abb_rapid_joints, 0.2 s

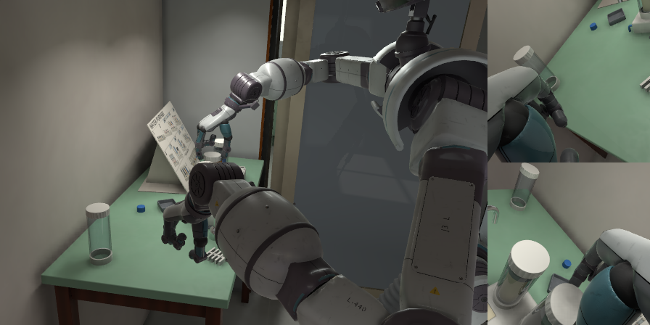R joints 104 71 -93 123 65 -50 31, 626 -253 203, 0 0 -100, 88 48 0, 39, tips 21 17 153, 21 99 155, 9 54 88. L joints 36 60 -24 129 55 -67 15, 561 250 134, 0 0 -100, -85 53 0, 18, tips 24 -31 133, 25 -86 136, 9 -54 93. Torso joints 498. Base. Camera 315 1028 663, 15 -93 -34, -98 -18 6
T_ROB_R: MoveAbsJ [103.6,71.0,-92.8,123.0,64.7,-50.5,31.4], vmax, fine, tool0;
T_ROB_R: g_MoveTo 39.2;
T_ROB_R: Set_thumb [20.8,16.9,153.0];
T_ROB_R: Set_index [21.1,98.6,154.5];
T_ROB_R: Set_middle [8.9,54.4,87.9];
T_ROB_L: MoveAbsJ [35.8,60.3,-24.0,128.8,54.5,-66.8,14.8], vmax, fine, tool0;
T_ROB_L: g_MoveTo 18.1;
T_ROB_L: Set_thumb [23.9,-31.3,133.3];
T_ROB_L: Set_index [25.5,-85.6,135.5];
T_ROB_L: Set_middle [8.9,-54.0,92.9];
Set_torso [498.0];
Set_base [0.0,0.0,0.0];

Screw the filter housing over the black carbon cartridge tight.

T_ROB_R: MoveAbsJ [106.7,71.0,-95.8,118.2,83.3,-45.1,2.8], vmax, fine, tool0;
T_ROB_R: Set_thumb [21.3,17.2,153.0];
T_ROB_R: Set_index [21.1,98.0,154.5];
T_ROB_R: Set_middle [8.9,54.4,92.9];
T_ROB_L: MoveAbsJ [36.0,60.4,-23.9,128.9,54.6,-66.9,14.8], vmax, fine, tool0;
T_ROB_L: g_MoveTo 18.3;
T_ROB_L: Set_thumb [24.4,-31.2,133.3];
T_ROB_L: Set_index [25.2,-85.1,134.8];
T_ROB_L: Set_middle [8.9,-54.0,93.0];
Set_torso [497.1];
